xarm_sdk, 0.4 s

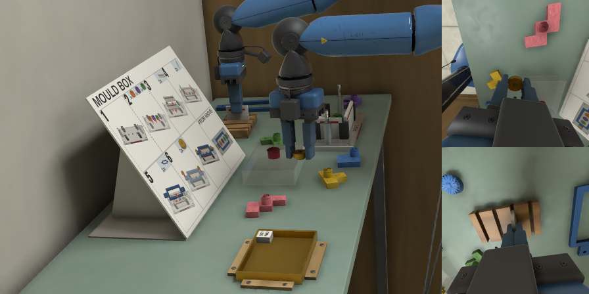R 548 -348 53, 0 0 -100, -28 -96 0, 5. L 467 112 82, 0 0 -100, 86 -51 0, 29. Base. Camera 676 1449 565, -4 -95 -32, -99 8 -10
right.set_servo_cartesian([548.0, -348.2, 53.3, 180.0, 0.2, -16.2])
right.set_gripper_position(44)
left.set_servo_cartesian([466.6, 112.5, 81.8, 179.9, 0.1, 59.7])
left.set_gripper_position(262)
base.move(0.0, 0.0, 0.0)

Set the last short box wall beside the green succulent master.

right.set_servo_cartesian([546.3, -347.5, 74.6, 179.9, 0.1, -16.2])
right.set_gripper_position(0)
left.set_servo_cartesian([466.1, 112.4, 82.0, 179.9, 0.1, 59.7])
left.set_gripper_position(237)
base.move(0.0, -0.2, 0.0)
